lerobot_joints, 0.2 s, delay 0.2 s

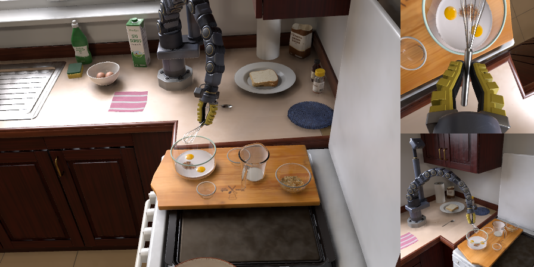R joints -25 18 -1 18 -31 15 -102, 527 152 1085, 37 -24 -90, -53 -85 1, 5. Camera 1661 222 1929, -78 -6 -62, -2 100 -7
{"j1.pos": -24.7, "j2.pos": 17.7, "j3.pos": -0.6, "j4.pos": 18.0, "j5.pos": -31.2, "j6.pos": 14.9, "j7.pos": -102.2, "grip.pos": 6}

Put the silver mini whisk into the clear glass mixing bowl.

{"j1.pos": -25.3, "j2.pos": 21.4, "j3.pos": 0.8, "j4.pos": 12.0, "j5.pos": -28.6, "j6.pos": 20.4, "j7.pos": -99.8, "grip.pos": 0}
